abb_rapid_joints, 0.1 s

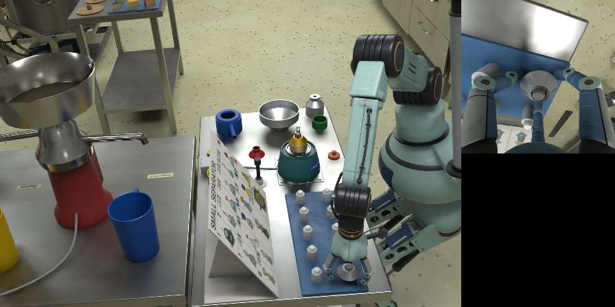R joints -57 42 96 -15 38 -6, 253 453 28, 0 0 -100, 26 96 0, 57, tips 0 -36 147, 32 18 147, -32 18 147. Torso joints 183. Base. Camera 488 1333 1063, 3 -82 -58, -100 2 -9
MoveAbsJ [-57.3,41.8,95.6,-14.8,37.9,-6.1], vmax, fine, tool0;
g_MoveTo 56.9;
Set_thumb [0.0,-35.8,146.6];
Set_index [31.8,18.2,146.6];
Set_middle [-32.0,18.3,146.7];
Set_torso [183.4];
Set_base [0.0,0.0,0.0];

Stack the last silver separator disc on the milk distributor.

g_MoveTo 50.1;
Set_thumb [0.0,-33.8,146.6];
Set_index [28.3,16.4,146.6];
Set_middle [-29.1,16.6,146.6];
